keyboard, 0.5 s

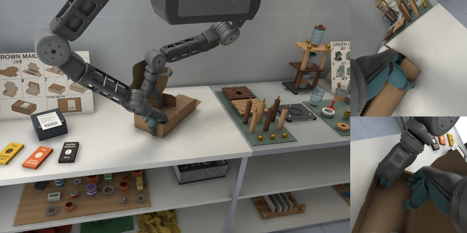R -68 663 1091, 29 90 31, -70 42 -58, 50, tips 15 15 124, 21 79 125, 4 80 125, -12 80 122. L -42 745 1007, -3 99 11, -83 3 -56, 32, tips 15 -23 124, 21 -72 125, 4 -69 125, -12 -70 122. Base. Camera 762, 3 55 84, 100 -5 0

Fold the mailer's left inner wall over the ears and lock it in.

R> r14 L> r14 x15 thumb 0 -6 -1 index 0 -5 2 middle 0 2 0 ring 0 2 0
